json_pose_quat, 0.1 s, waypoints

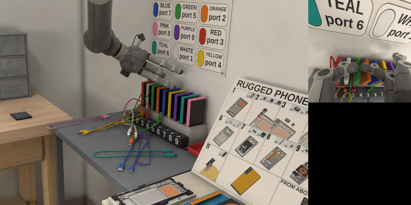R 813 -118 190, 74 -40 -54, -38 -91 16, 4, tips 0 -16 159, 30 101 174, 0 11 161, -30 96 176. Base. Camera -263 -810 473, 80 53 -29, 56 -83 4
{"arm": {"position": [0.813, -0.118, 0.190], "rotation": [0.163, 0.866, -0.134, 0.453], "gripper": 0.004, "thumb": [0.000, -0.016, 0.159], "index": [0.030, 0.101, 0.174], "middle": [0.000, 0.011, 0.161], "ring": [-0.030, 0.096, 0.176]}, "base": [0.000, 0.000, 0.000]}

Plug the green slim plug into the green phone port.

{"arm": {"position": [0.815, -0.117, 0.187], "rotation": [0.158, 0.867, -0.132, 0.454], "gripper": 0.000, "thumb": [0.000, -0.004, 0.151], "index": [0.030, 0.100, 0.174], "middle": [0.000, -0.008, 0.149]}, "base": [0.000, 0.000, 0.001]}
